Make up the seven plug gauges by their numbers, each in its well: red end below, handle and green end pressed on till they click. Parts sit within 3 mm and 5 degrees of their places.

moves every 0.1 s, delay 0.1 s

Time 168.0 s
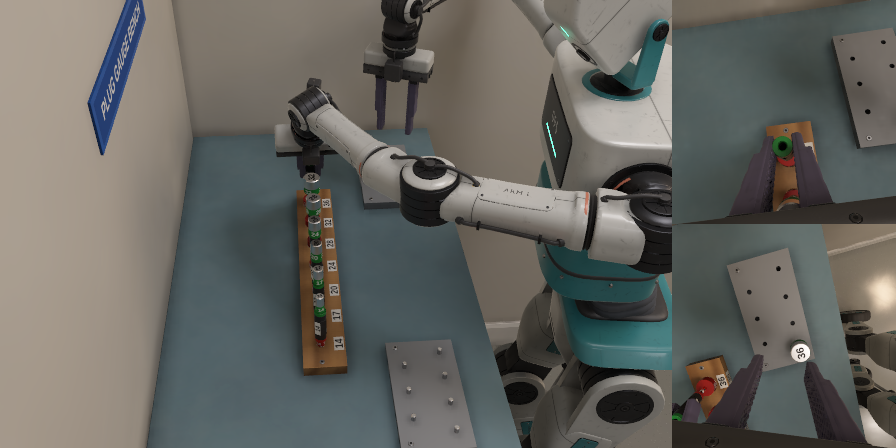C540 R528706569500600500594500465048e583638622 L485723556497587550600500506019e531664462

L500508500
L500508500
L500507500
L500507500
L500507500
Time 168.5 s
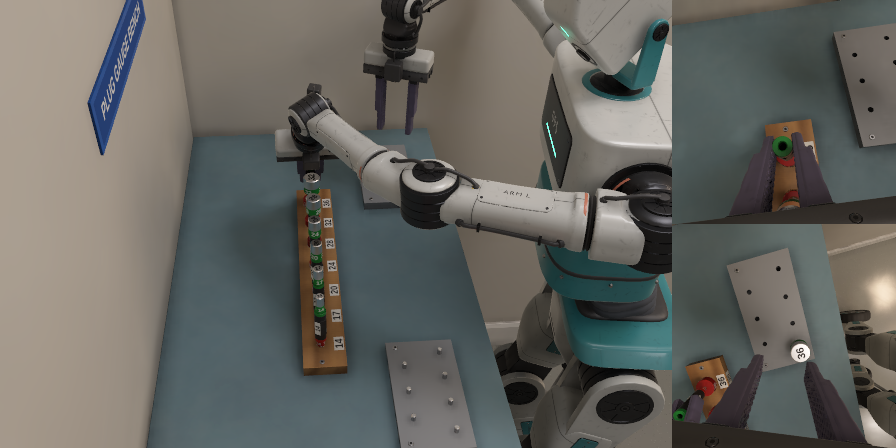C540 R528706570500600500594500465048e583638622 L485726556497587550600500506019e531665462

L499509499
L500509499
L500509500
L500511500
L500515500
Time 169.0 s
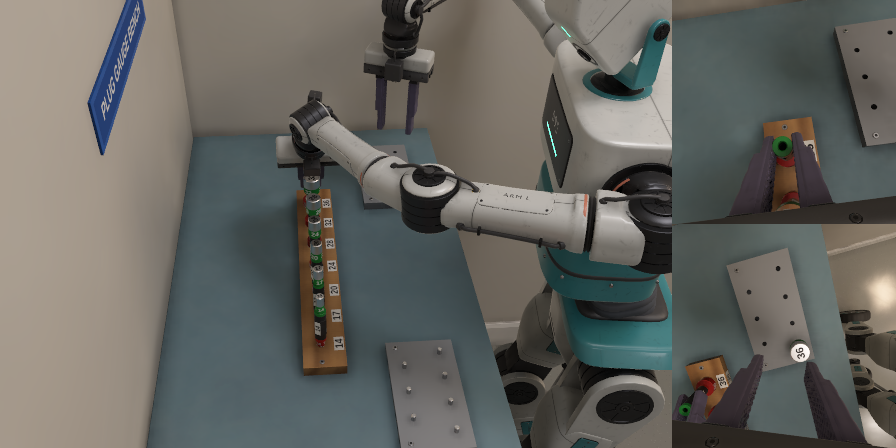C540 R529706569500600500594500465048e583638622 L485729556497586550600500506019e532667462

L500517500
L500518499
hold
hold
L500509499
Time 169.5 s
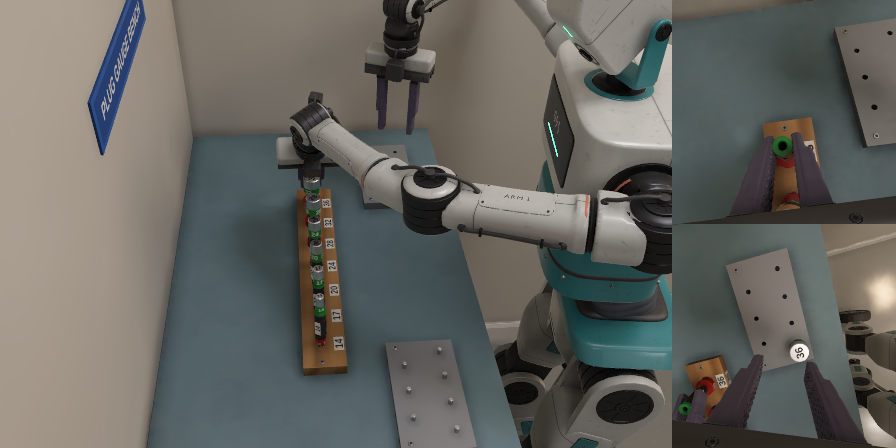C540 R529706569500600500594500465048e583638622 L485730556497586551600500506019e532668462

L500503499498500500512
L500502499
hold
hold
hold
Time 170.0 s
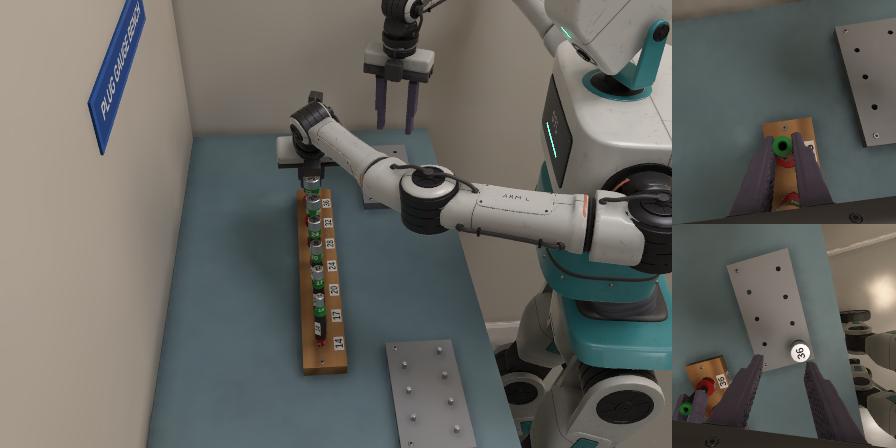C540 R529706570500600500594500465048e583638622 L485730556497586550600500506019e531668462

hold
hold
hold
L500498501
L500492501
L500485500
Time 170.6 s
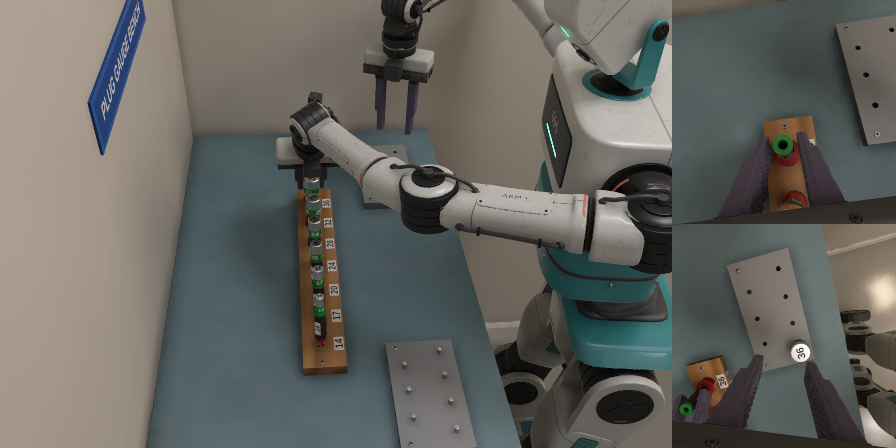C540 R528706569500600500594500465048e583638622 L485730556497587550600500506031e532667462

L500477499
L501470498
L504468490
L508469481
L512469472
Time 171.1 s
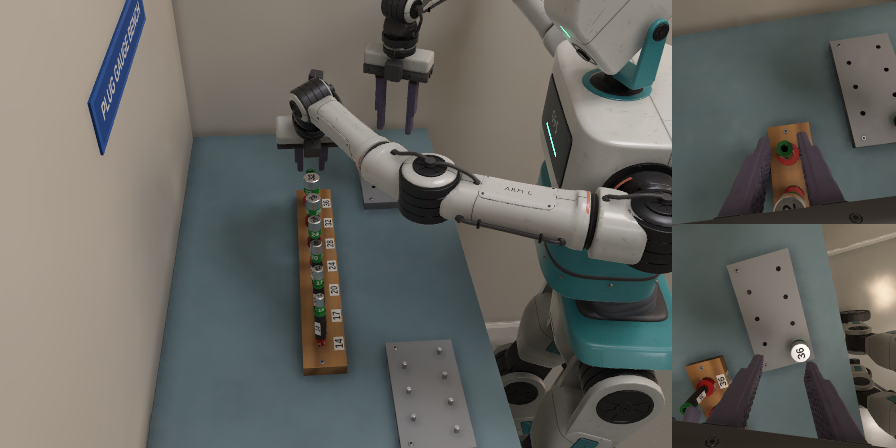C540 R529706570500600499594500465048e583638622 L486717554496587550600501506031e530660458

R501501499 L515470467
R503506498501500499500 L516471465
R505514496503500499500 L517473464
R508528493505500499500 L517476462
R510540492506500498500 L517478461500501498500
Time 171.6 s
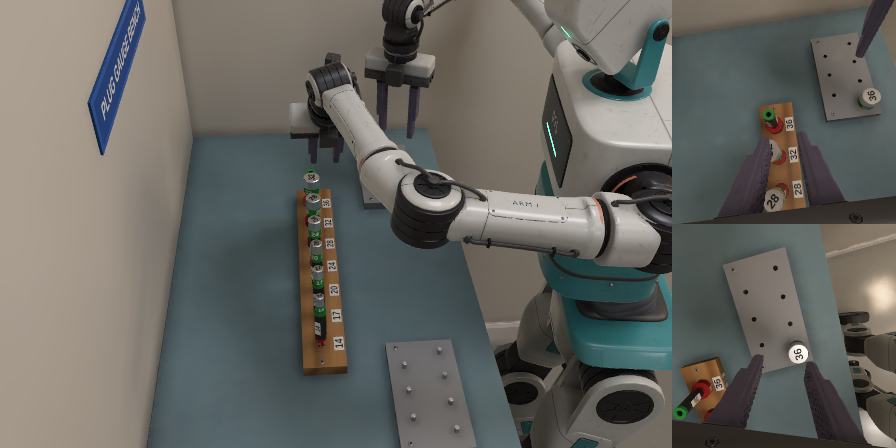C540 R530709569501600502594500465048e582638621 L493700536496587550600502506031e527651434

R509542493506500497500e480504490 L518480460
R508537494505500498500 L518482459
R507525495504500499500 L518485459500500499500e512492459
R505514496 L518489460
R503506498501500500500 L516493465
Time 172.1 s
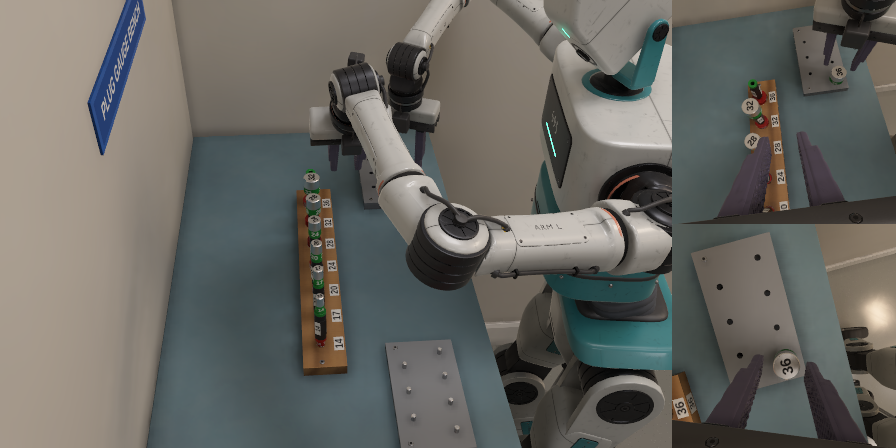C540 R535729565505599512594500465048e572641616 L503689514496586550600501506031e531646411

R501502499 L513497472
L509500481
L505502488
hold
hold
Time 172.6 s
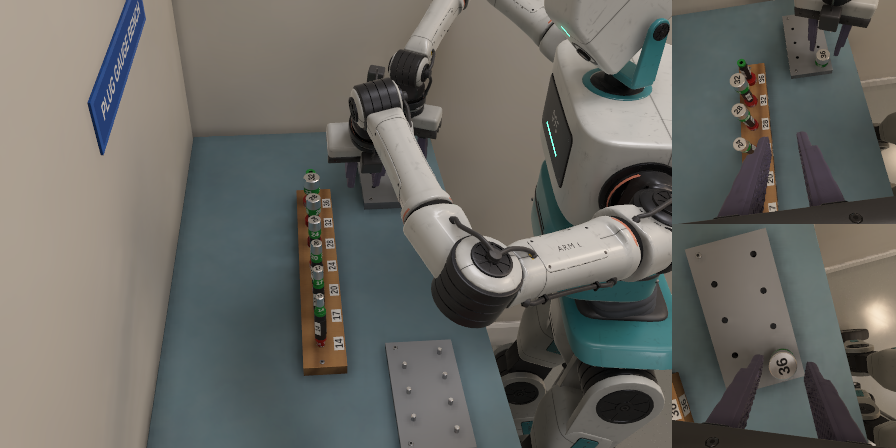C540 R535731564505599513594500465048e571641616 L509687500497586550600500506031e536647397

L500500500
hold
R500501500
R500508500
R499515500
R499518499
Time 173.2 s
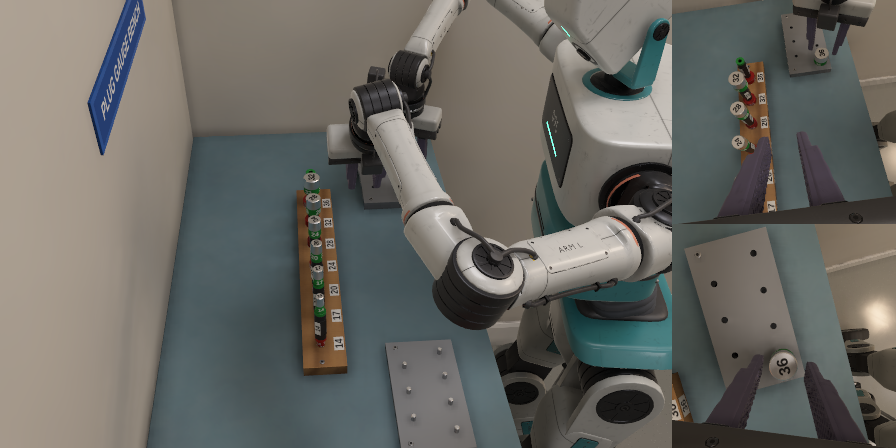C540 R535732564505599513594500465048e570642616 L509687500497587550600500506031e536647397

R500519499
R500515500
R500509500
R500504500
hold
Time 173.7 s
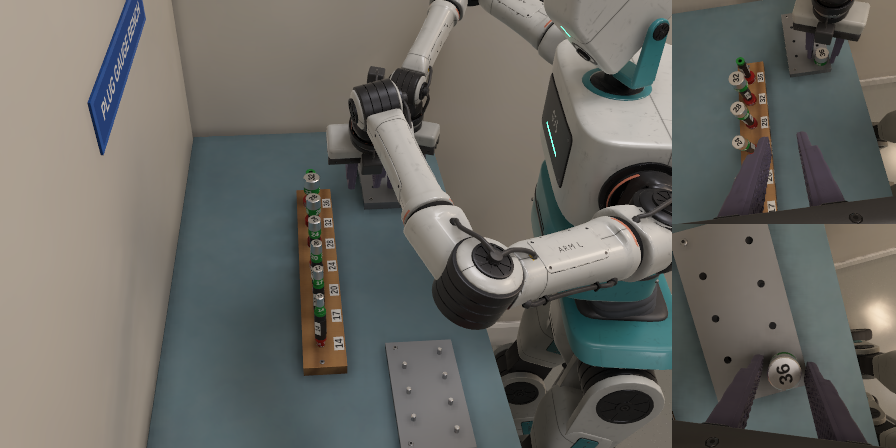C540 R535740564505599513594500465048e568645615 L509687500497587550600500506031e536647397

hold
R500500500500500500475
hold
hold
hold
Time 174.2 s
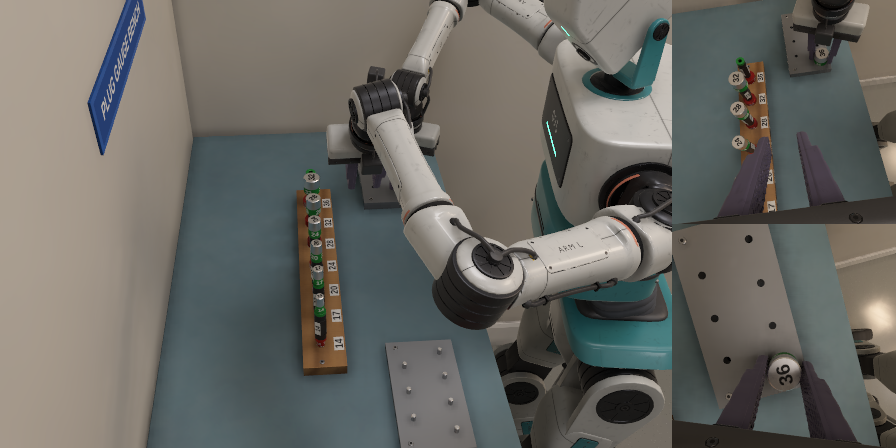C540 R535741564505599513594500465035e568646615 L509687500497587550600500506031e536647397

hold
R500497500
R500492500
R500487500
R498484500
R489480498
